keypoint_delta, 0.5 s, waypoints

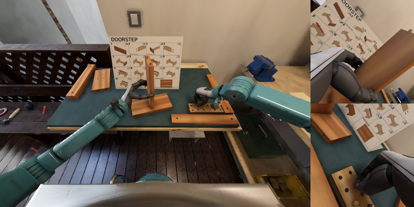R 234 448 354, 0 100 0, -43 0 90, 0, tips 15 38 124, 16 56 125, 7 44 71. L -29 345 363, 97 0 26, 26 0 -97, 68, tips 15 -5 124, 21 -88 125, 4 -89 125. Base. Head 0 52. Camera 509, 0 78 62, 100 0 0

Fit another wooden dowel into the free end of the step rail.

R500492499502499497498499505t501508498i501494498m500500494 L500499500496501514504500485t505455490i499529496m500516498 B500500500 E500499
